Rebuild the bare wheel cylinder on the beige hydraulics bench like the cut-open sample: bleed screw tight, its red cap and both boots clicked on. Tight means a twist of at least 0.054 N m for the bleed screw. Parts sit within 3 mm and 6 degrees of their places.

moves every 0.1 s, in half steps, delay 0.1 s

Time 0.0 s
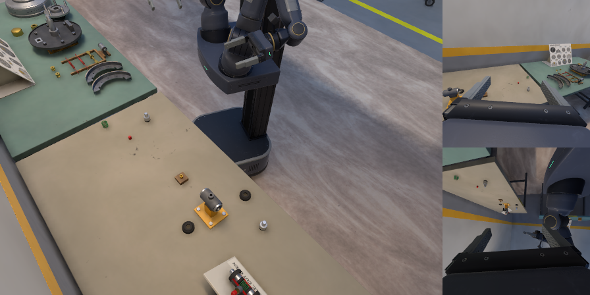C552 R448664563534543416589515544110e484598648 L511654467406519470470503595110e547598545

hold
B500502501
B500507502
B500515503
B500522505
B499530508
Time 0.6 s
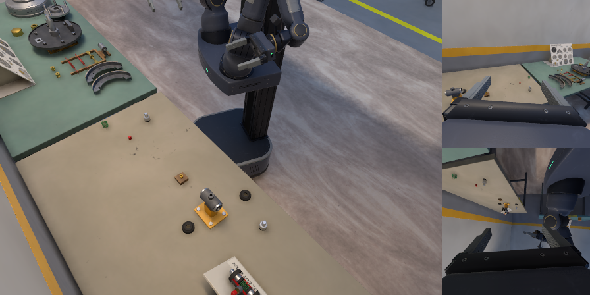C552 R449664559535543417588515545110e485598645 L513653463407519470470504595110e548598543

B499536510
B499543511
B499548512
B499554514
B499559515
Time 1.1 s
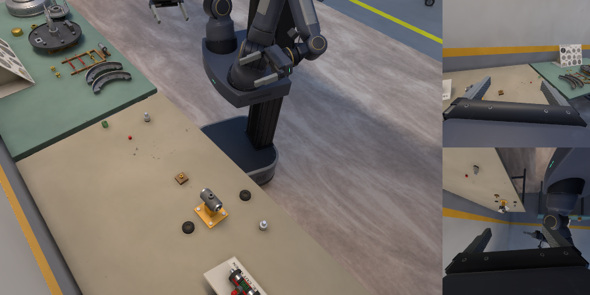C552 R458664535538543418586515548110e490598624 L526653442408519466466504594110e557598524

B499562516
B498567517
B498569518
B498571518
B498573519
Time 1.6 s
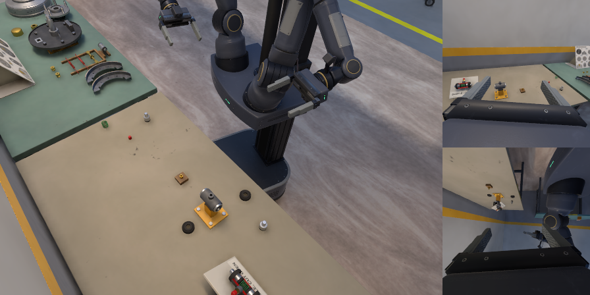C552 R474664498544543421583515554110e499598590 L547654409410519460460503592110e572598494

B498574519
B499572518
B499569518
B498567518
B498565517
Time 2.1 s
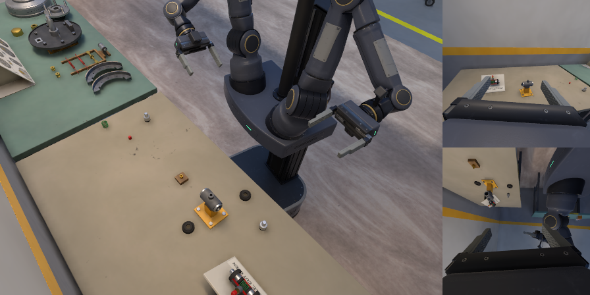C552 R494664457549543424579515559110e513598551 L573654374413519454454503589110e592598461

B499563516
B499559515
B499554514
B499549512
B499542511
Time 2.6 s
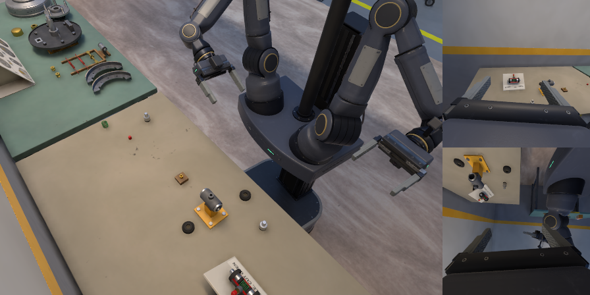C552 R511664429553543427576515563110e526598520 L595654350416519449449503586110e611598435

B499537510
B499529508
B500522505
B500516504
B500508502
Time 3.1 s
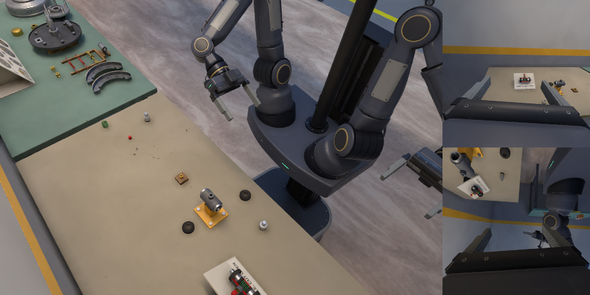C552 R523663410555543429574515566110e534598503 L609654335418519447446503584110e622598421

hold
hold
hold
hold
hold
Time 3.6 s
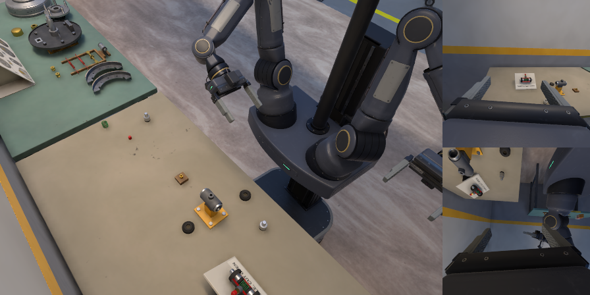C552 R523664409555543429574515566110e535598501 L610654334418519446446503584110e623598419

Le514508514
Le537520538
Le552532552
L501498502e558540555
Le560544554
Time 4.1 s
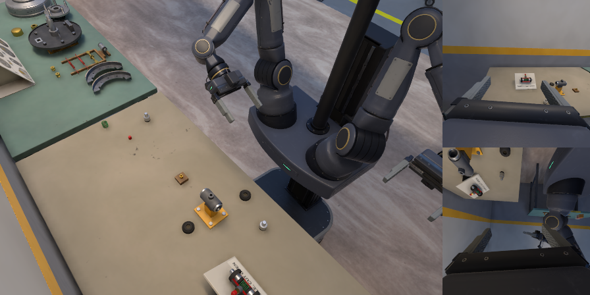C552 R523664409556543429574515566110e535598501 L610654334418519447446503584110e630601425

Le560548546
Le560552542
Le559556537
Le557558531
Le558562526
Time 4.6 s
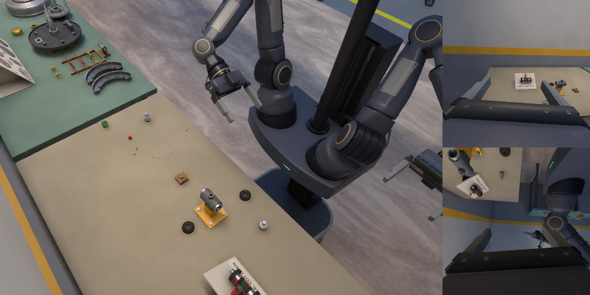C552 R523664409556543429574515566110e535598501 L610654334418519446446503584110e647615437

Le556562523
Le552562516
Le549562513
R500500500500500500460 L500500500500500500460e548562506
R492502503502500506460 L492498503498502494460e531542503
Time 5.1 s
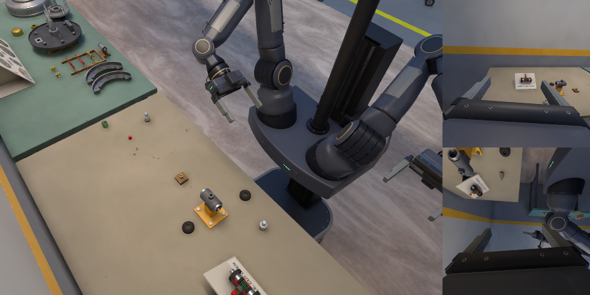C552 R523664409556543429574515566110e535598501 L610653334418519446446504584110e662632443

R482510505504502514460 L480496509494502484460
R463518513508502523460 L462496518490504475500
R445526518511500531460 L441496527488508467500
R428534522515500536460 L424500534485512464460
R417540527515500536466 L409510540487512463460e481490511
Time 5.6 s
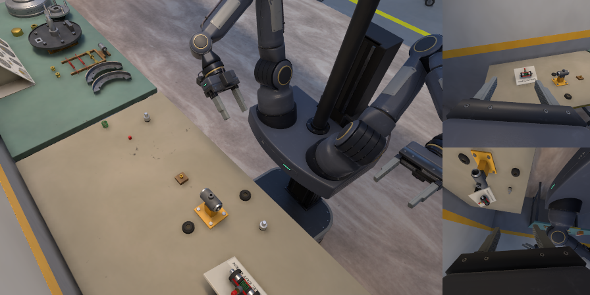C552 R514668413545558432570524567067e536598501 L600653338421532448452521585074e661634445

R409544530515500536500 L400516545487514463464e491494504
R409546530516500535500 L401518547487516463500e494486494
R411544529519498535500 L403522546488518465500e486472486
R409544530519496535500 L402526544489518466500e475458481
R409544530519496535500 L400528545489520466500e466446475
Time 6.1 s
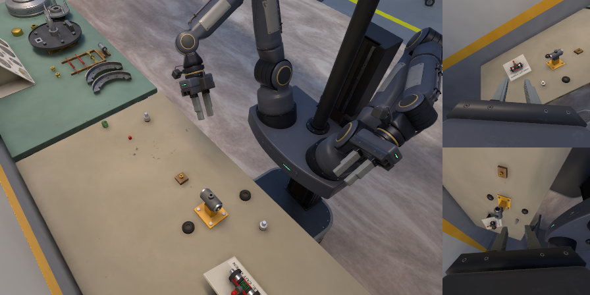C552 R490680421523579443559535573036e531598498 L574658350429553453476544586034e655629446

R411544529520496533500 L404528543489522466500
R412544528522496533500 L405532545490524468500
R411544529522496533500 L405534545492526467500
R411544529522496533500 L405536545492526467500
R411546529523496530500 L406538544493526468500
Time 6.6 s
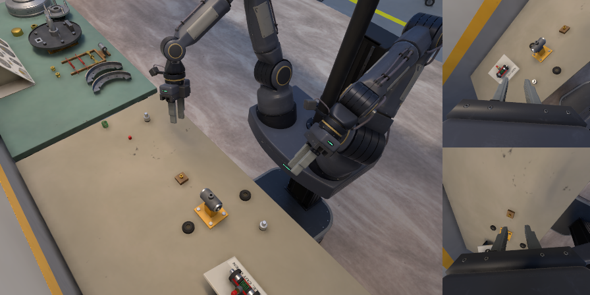C552 R465692429499592460544536582036e522599491 L548667362441571460510555583034e641612438

R412546528524494532500 L405540545496528469500
R412546528526494531500 L406540544499530469500
R415546528526494528500 L410542541499530469500
R414548529526494528500 L408544543500530471500
R415548528526494528500 L410546541501532473500
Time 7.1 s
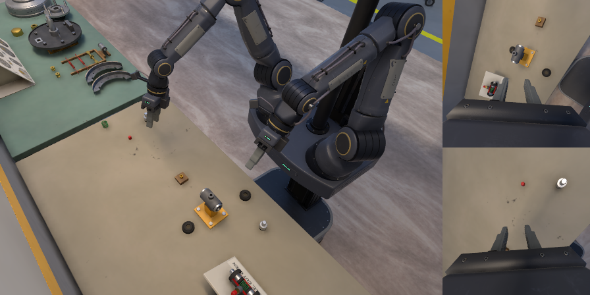C552 R441706437475595481530526592036e511603481 L522679374456585470546550573034e614600428

R418550529528494527500 L411546540501532473500
R420552528530494526500 L414550541501532473500e382520493
R421556526530496526500 L414554541504534473500e382530490
R435556522526496524500 L416556537505534475500e387536482
R454552514521498517500 L418558536506534477500
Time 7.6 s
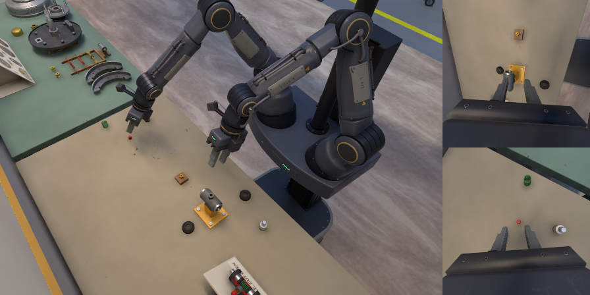C552 R418721444454589503521507598036e500613463 L498693385473595482577532555034e582603425

R476540507514500510500 L421560536508534476500e390558487
R492528503506500506500 L422564535509534477500e390578502
R501518502 L424570534510536479500e395588498
R504510502501500502500 L429578534510536479500e401590478
R504504499 L445572525510530483500e420584474
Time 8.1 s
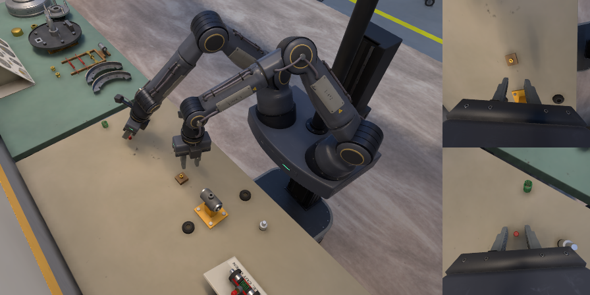C552 R413730446448585510519500598036e495621449 L477712395492599494595510529034e553621423

L462560516509522489500e441574487
R504500499 L480544509506514494500
L492532503503508498500
L500520500
L502510499500502500500
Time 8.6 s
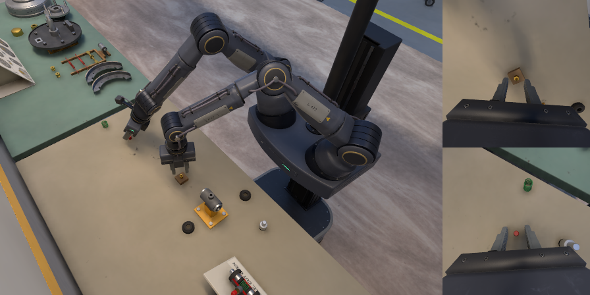C552 R413731445448585510519500598036e495622448 L470726398500600500599500515034e539637419

hold
L502502499
hold
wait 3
L504498499
R504496499 L506498498
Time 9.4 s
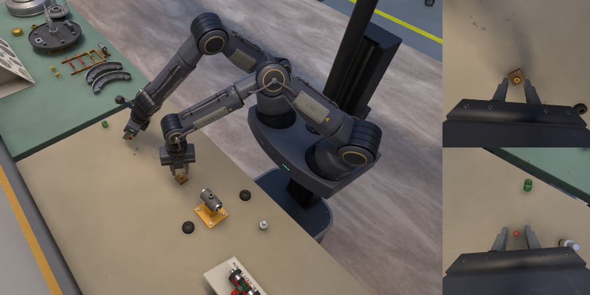C552 R413731446448585510520500598036e495622448 L469727398500600500599500514034e539638419

hold
R504496499
hold
hold
L503510498500498500500
L503522498
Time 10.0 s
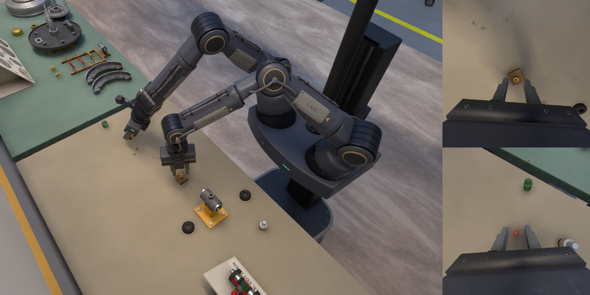C552 R413730445448585510520500598036e496622448 L470727398500600500599500514034e539638420

L503522498500498500500
L503516498
L503510498501498502500
L503506501
L503502501
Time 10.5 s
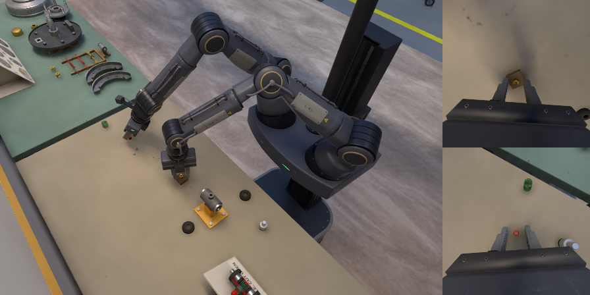C552 R413730445448585510520500598036e496622448 L470732397500600500599500516034e538640420

hold
hold
L502498499498500501474
hold
L503498501500500500500
hold
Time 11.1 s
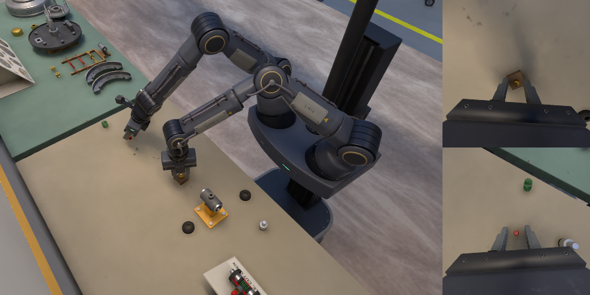C552 R413730445448585510520500598036e496622448 L470732397500600500599500516030e538640420

hold
hold
hold
L503498498500500500496
L503498498500500500504
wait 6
L503486501500494500500
L503468498500488500500
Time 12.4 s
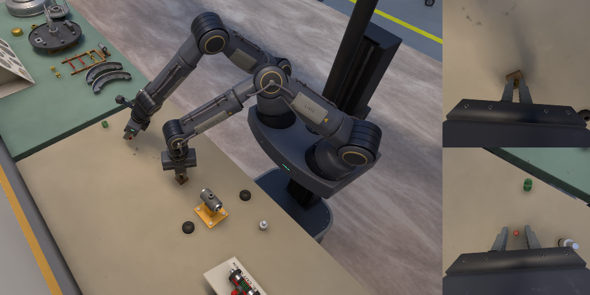C552 R413730445448585510520500598036e496622448 L470732397500600500599500516011e538640420

L509448492500478500500
L518432483500466500500
L529426468500460500500
L539424457500460500500e529450490
L545426448500460500500
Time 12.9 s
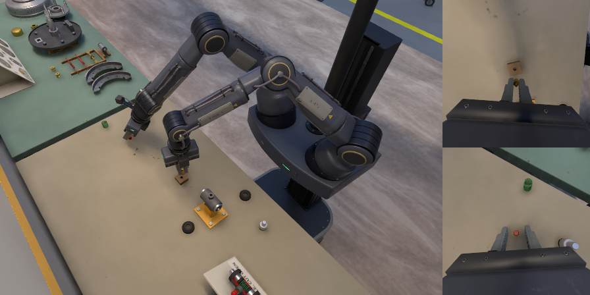C552 R413730445448585510520500598036e496622448 L473719394500600500592500539011e542633421

L548432446500460500500
L550436442500460500500
L552438441500460500500
L555442439500460500500
L555452439499460498500
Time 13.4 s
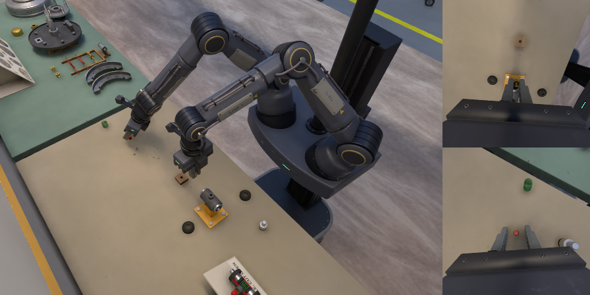C552 R413730445448585510520500598036e496622448 L485700379499600500570500571011e551620418

L552472441499460498500e515482483
L543498452500462500500
L525518469500468500500
L509528489500478500500
L503526498500488500500
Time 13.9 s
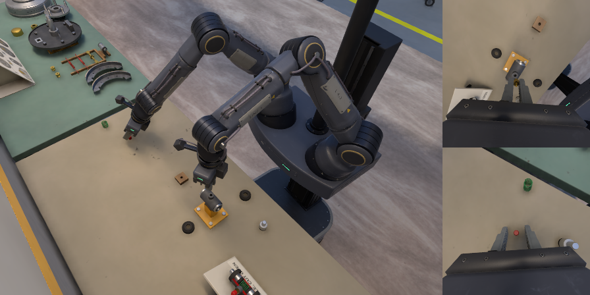C552 R413730445448585510520500598036e496622448 L497696365499600500542500591011e554616415

L503516501
L503508501
L503504501500500500500
L503502501
L503502501
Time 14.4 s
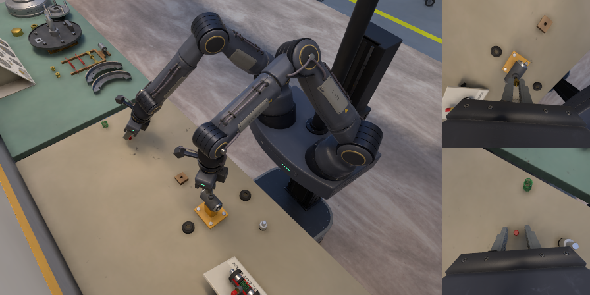C552 R413730445448585510520500598036e496622448 L497700365500600500537500593011e553618416

hold
hold
hold
L503506498
L504514495
L505516497
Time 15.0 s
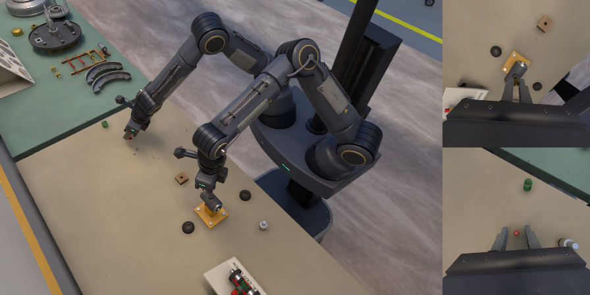C552 R413730445448585510520500598036e496622448 L497701365500600500537500593011e552619416

L504512499
L503508501
L502508499
L502506499
L503504501
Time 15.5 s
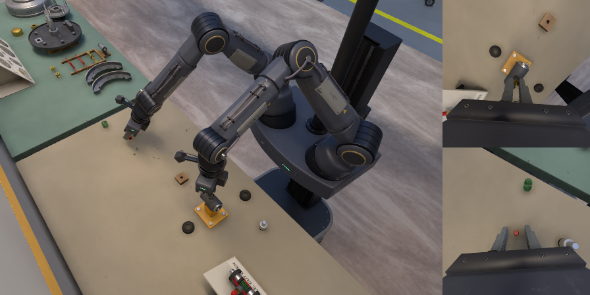C552 R413730445448585510520500598036e496622448 L497705365500600500537500593011e551620415

hold
hold
L503504501500544500500
L503504501500588500500e512478471
L503502501500606500500
L503502501500606500500e510484472
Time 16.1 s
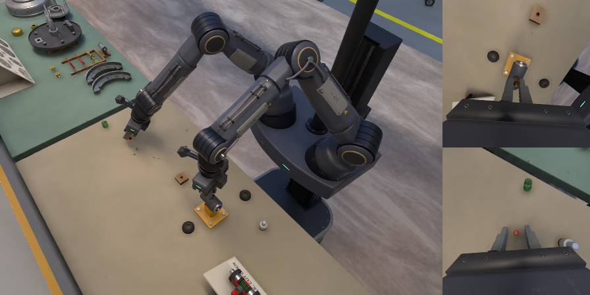C552 R413730445448585510519500598036e496622448 L497705365500600500564500577011e552617413

L503502501500608500500e504492485
L503500501500608500500e500498493
L503500501500606500500e497502499
L502498499500608500500e500500493
L502498499500608500500e499500496
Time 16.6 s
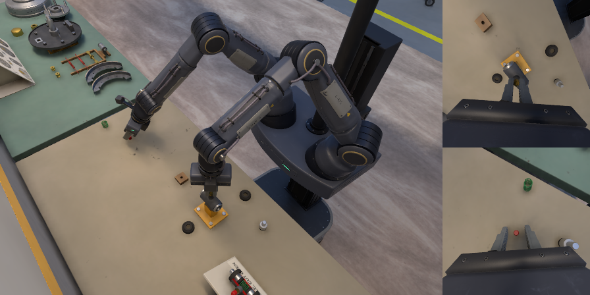C552 R413730445448585510520500598036e496622448 L497705365500600500599500488011e554615409

L502498499500606500500e497502499
L502498499500606500500e495504503
L502498499500606500500e497504502
L502498499498608501500e499500498
L502498499498608501500e501500497
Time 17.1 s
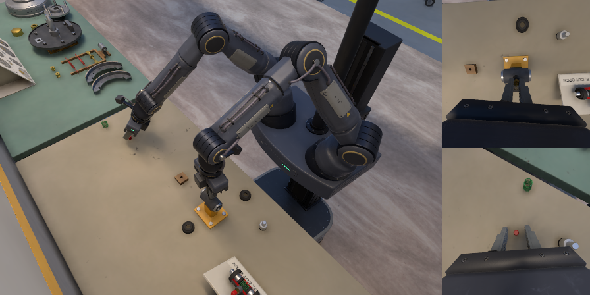C552 R413730445448585510520500598036e496622448 L497705365500600500544500410011e554615409

L502498499500608500500e497502499
L502498499500608500500e497504502
L502498499498606501500e499500498
L502498499498606501500e501500497
L502498499500606500500e497502499
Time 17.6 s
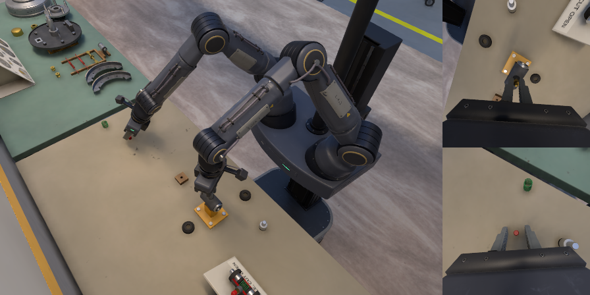C552 R413730445448585510520500598036e496622448 L497705365500600500448500415011e554615409

L502498499500608500500e496502501
L502498499500606500500e499500498
L502498499500606500500e499500496
L502498499500608500500
L502498499500600500511
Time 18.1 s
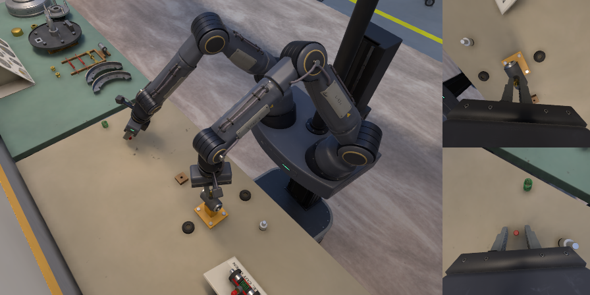C552 R413730445448585510520500598036e496622448 L497705365500600500400500498011e554615408

L502498499501562502500
L503498501501522502500
hold
L503498501500500500500
hold
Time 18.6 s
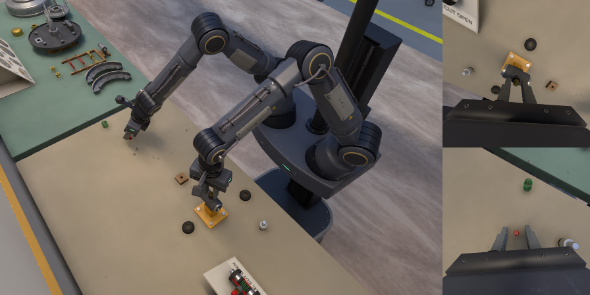C552 R413730445448585510520500598036e496622448 L497705365500600500410500544022e556612404

L503500501500492500500
L504500499500454500500
L503498501500416500500
L503498501500396500500
L503500501500392500500
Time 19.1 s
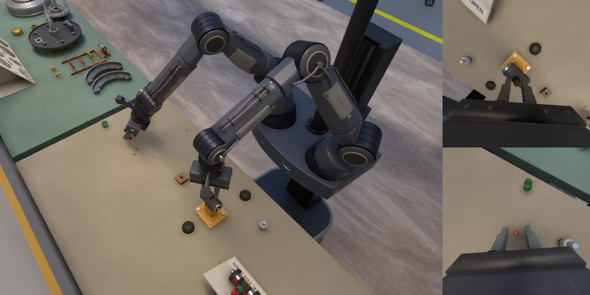C552 R413730445448585510520500598036e496622448 L497705365500600500401500513022e555614407

L503500501500392500500
L503498501500392500500e480532538
L503498501500394500500
L503500501500394500500
L502500499500394500500
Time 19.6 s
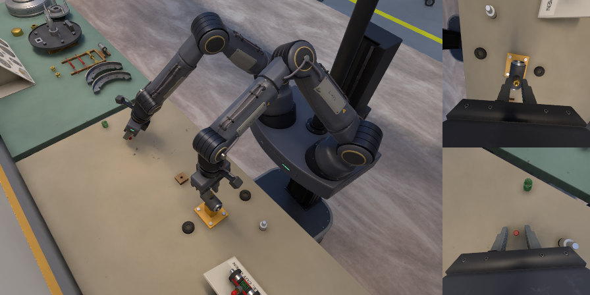C552 R413730445448585510520500598036e496622448 L497705365500600500436500423022e550621417

L502498499500392500500
L503498501500394500500
L504500499501392502500e492516510
L503500498501392502500e497504499
L503498498500390500500e497502499
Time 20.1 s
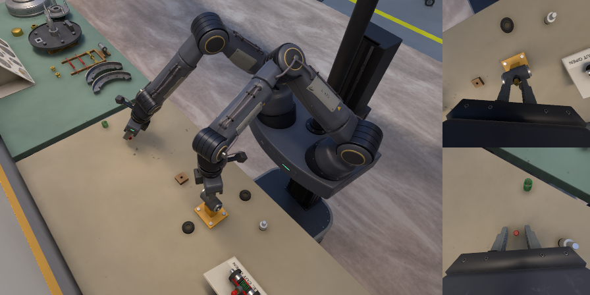C552 R413730445448585510520500598036e496622448 L497705365500600500520500402022e547628423

L502498499500394500500e498500497
L503498501500394500500e499502498
L503498501500392500500e499502498
L503500501500392500500e501498497
L503500501501390502500e497502499
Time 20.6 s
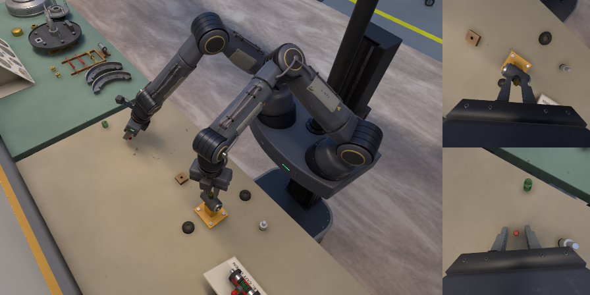C552 R413730445448585510520500598036e496622448 L497705365500600500596500474022e547628423

L503498498501392502500e498500497
L502498499500392500500e499502498
L502498499500394500500e499502498
L503500501500392500500e499500498
L504498499500392500500e501498497
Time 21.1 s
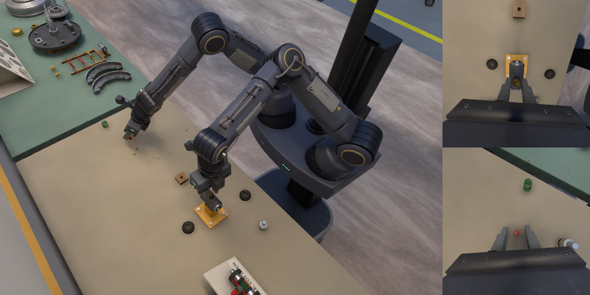C552 R413730445448585510520500598036e496622448 L497705365500600500573500568022e547628423

L504498499500392500500e501498497
L502498499500400500500
L502500499500436500500
L503500501500476500500
hold
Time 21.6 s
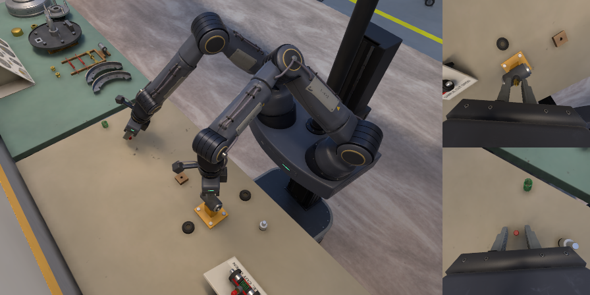C552 R413730445448585510520500598036e496622448 L497705365500600500495500600022e546630424

L503498501498500501486
hold
hold
hold
hold
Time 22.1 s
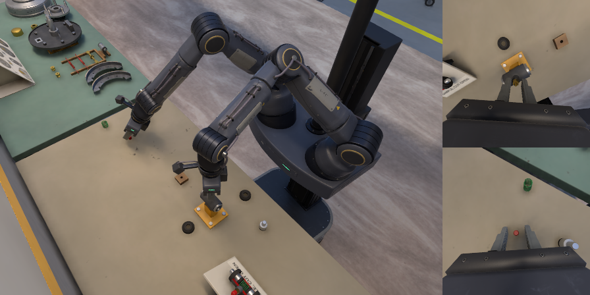C552 R413730445448585510520500598036e496622448 L497705365500600499493501600022e546630424

hold
hold
L503500501500500500496
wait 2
L503500501500544500500
L503500501500590500500
L503500501502608499500
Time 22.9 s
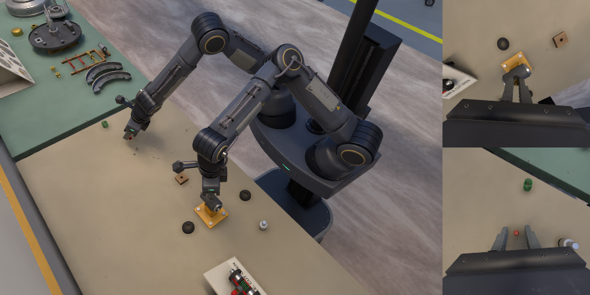C552 R413730445448585510520500598036e496622448 L497705365500600499505501600011e547629424

L503500501502608499500e515464466
L503500501503606501500
L503500501503608501500
L502500499500606500500
L502500499500608500500
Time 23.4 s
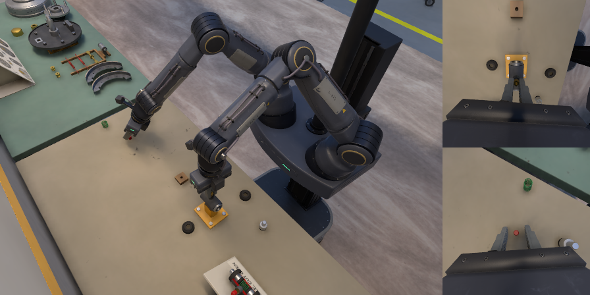C552 R413730445448585510520500598036e496622448 L497705365500600500587500549011e551620416

L502500499500606500500
L502500499500608500500
L502500499500608500500e507490481
L502500499500608500500e500500493
L502500499500608500500e497504499
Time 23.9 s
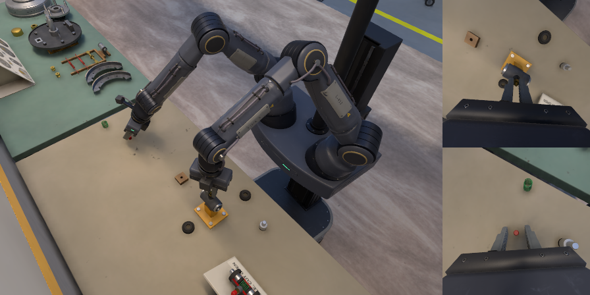C552 R413730445448585510520500598036e496622448 L497705365500600500588500452011e554615408

L502500499500606500500e496504501
L502500499500608500500e497502499
L502500499500608500500e498500497
L502500499500610500500e497502499
L502500499500608500500e497504502
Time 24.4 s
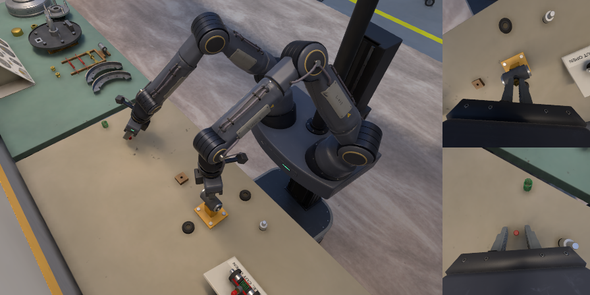C552 R413730445448585510519500598036e496622448 L497705365500600500507500400011e554614408

L502500499500606500500e497502499
L502500499500608500500e497502502
L502500499500606500500e497504502
L503500501500606500500e498504504
L503500501500606500500e497504502
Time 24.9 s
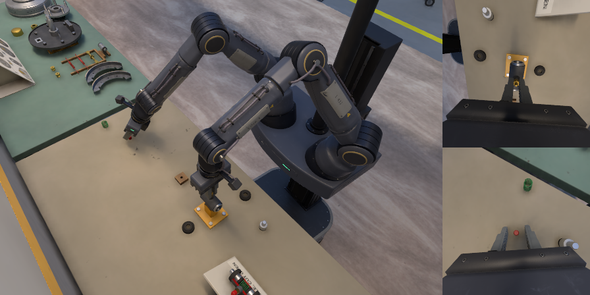C552 R413730445448585510520500598036e496622448 L497705365500600500419500442011e554615408

L503500501500608500500e499498496
L503500501500610500500e501498494
L503500501500600500511
L503500501500562500500e504496488
hold
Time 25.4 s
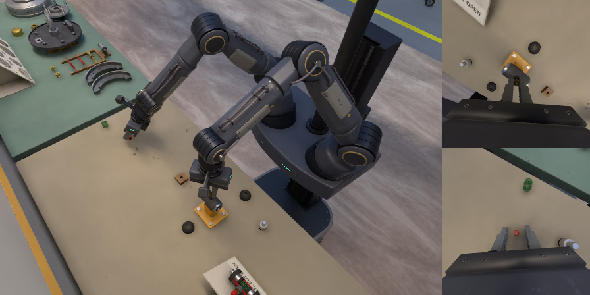C552 R413730445448585510520500598036e496622448 L497705365500600500407500536011e555614407

hold
L502498499501492502500
L502498499501456502500
L503498498500416500500
L503498501500394500500
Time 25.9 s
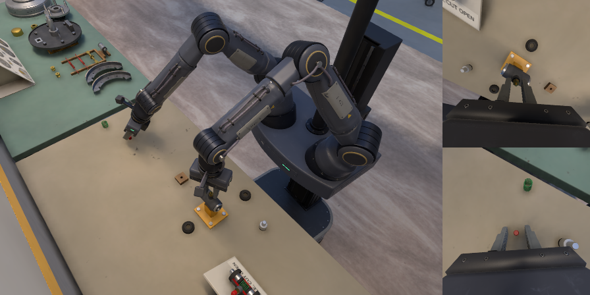C552 R413730445448585510520500598036e496622448 L497705364500600500405500532022e555614408

L501498502500394500500
L503500501500392500500
L503500501500392500500
L503498501500392500500
L502498499500392500500e478536529
